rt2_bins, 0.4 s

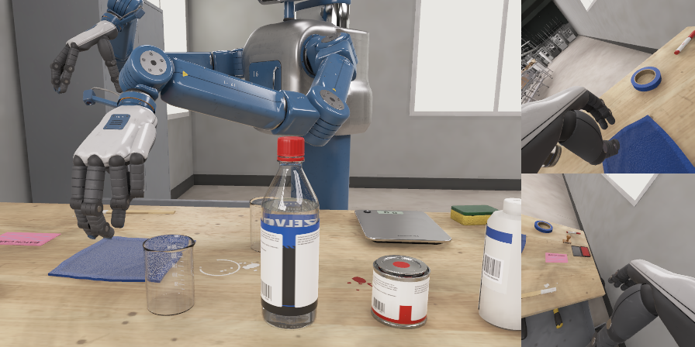R 777 -63 1225, 0 0 -100, 100 0 0, 136, tips 21 -15 175, 30 148 177, 6 149 178, -18 150 173, -40 147 146. L 960 532 993, 0 -1 -100, -75 -66 1, 34, tips 21 -39 177, 34 -94 178, 9 -94 178, -14 -57 94, -31 -56 85. Camera 1197 1218 1199, -62 -76 -18, -77 63 0

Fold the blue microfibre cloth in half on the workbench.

0 128 128 128 128 128 128 0 128 128 128 128 128 128 128 128 128 128 128 128 128 128 128 133 129 111 128 128 129 192 128 128 128 128 128 128 128 128 128 128 128 128 128 128 128
